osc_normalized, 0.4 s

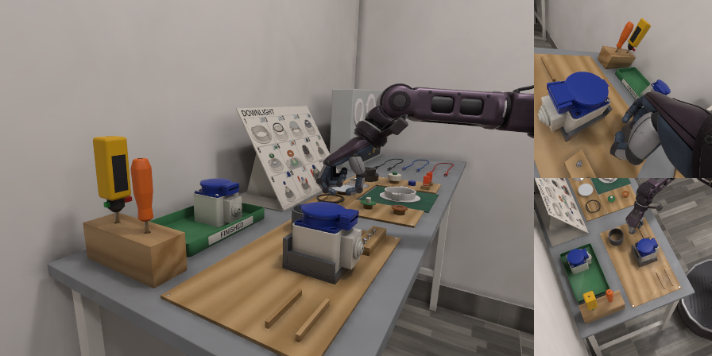R 561 -101 101, -11 7 -99, 71 71 -2, 8, tips 14 24 90, 15 54 91, 5 36 62, -8 33 55, -18 33 50. Base. Camera 131 372 283, 80 -56 -23, -57 -82 0

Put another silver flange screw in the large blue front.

[-0.084, -0.334, -0.179, -0.148, -0.133, -0.326, 0.79, 0.000, 0.000, 0.000, 0.000, 0.000, 0.000, 0.000, 0.000, 0.000, 0.000, 0.000, 0.000, 0.000, 0.000, 0.000, 0.000, 0.000, 0.000]
